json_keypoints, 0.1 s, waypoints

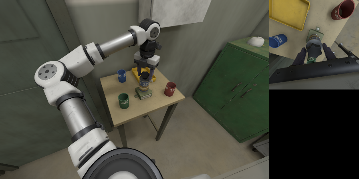R 658 -187 149, 1 0 -100, -73 -68 -1, 57. Camera 248 -21 499, 67 -18 -72, -26 -97 0
{"arm": {"points": [657.2, -187.4, 268.6, 686.5, -161.1, 149.0, 630.3, -213.3, 148.3]}}

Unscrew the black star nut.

{"arm": {"points": [657.5, -186.7, 268.6, 671.9, -174.6, 148.7, 645.2, -199.7, 148.6]}}
